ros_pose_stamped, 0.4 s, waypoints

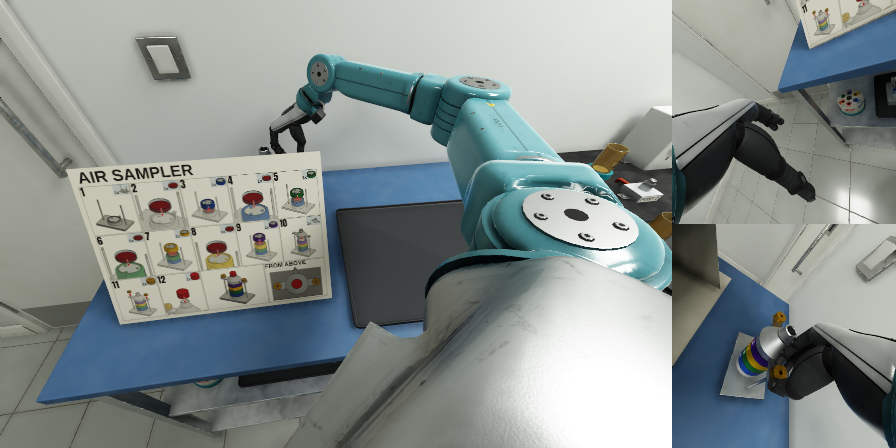R 571 -464 1000, -1 0 -100, 92 38 -1, 21, tips 15 28 124, 21 64 125, 4 64 126. L 364 196 892, -6 0 -100, -100 0 6, 96, tips 15 12 123, 21 -106 124, 4 -106 125. Base. Head -53 46. Camera 118 -64 1361, 42 -55 -72, -80 -61 0
right_pose: {position: {x: 0.5707, y: -0.4637, z: 0.9998}, orientation: {x: -0.555, y: -0.832, z: 0.004, w: 0.002}}
right_gripper: {position: 0.0214}
right_thumb: {thumb_x: 0.0145, thumb_y: 0.0276, thumb_z: 0.1245}
right_index: {index_x: 0.0213, index_y: 0.0636, index_z: 0.1254}
right_middle: {middle_x: 0.0040, middle_y: 0.0644, middle_z: 0.1256}
left_pose: {position: {x: 0.3644, y: 0.1959, z: 0.8921}, orientation: {x: 0.707, y: -0.707, z: -0.022, w: 0.021}}
left_gripper: {position: 0.0960}
left_thumb: {thumb_x: 0.0151, thumb_y: 0.0120, thumb_z: 0.1231}
left_index: {index_x: 0.0212, index_y: -0.1057, index_z: 0.1242}
left_middle: {middle_x: 0.0041, middle_y: -0.1062, middle_z: 0.1253}
base: {forward: 0.0000, left: 0.0000, turn_left: 0.000}
head: {pan: -0.919, tilt: 0.801}

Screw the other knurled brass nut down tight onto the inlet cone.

right_pose: {position: {x: 0.5727, y: -0.4635, z: 0.9998}, orientation: {x: -0.808, y: -0.590, z: 0.001, w: 0.001}}
right_gripper: {position: 0.0033}
right_thumb: {thumb_x: 0.0169, thumb_y: 0.0448, thumb_z: 0.1193}
right_index: {index_x: 0.0204, index_y: 0.0548, index_z: 0.1222}
right_middle: {middle_x: 0.0040, middle_y: 0.0575, middle_z: 0.1229}
left_pose: {position: {x: 0.3643, y: 0.1958, z: 0.8922}, orientation: {x: 0.707, y: -0.707, z: -0.022, w: 0.021}}
base: {forward: 0.0001, left: 0.0001, turn_left: 0.000}
